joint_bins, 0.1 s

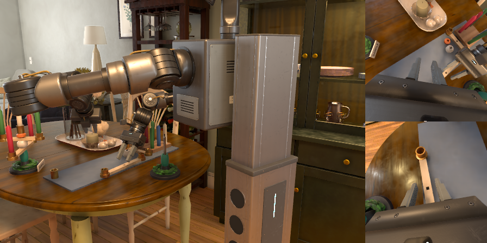R joints 66 -12 -86 54 -56 8 -142, 460 219 53, -24 61 -75, 93 37 0, 45. L joints 60 70 -63 124 -54 -21 -79, 518 336 185, 56 -32 -77, -49 -87 0, 28. Torso joints 704. Base. Camera -740 749 525, 80 -56 -23, -58 -82 0

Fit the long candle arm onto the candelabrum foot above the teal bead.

127 127 127 126 129 129 127 103 128 128 128 128 128 128 128 64 128 128 128 128
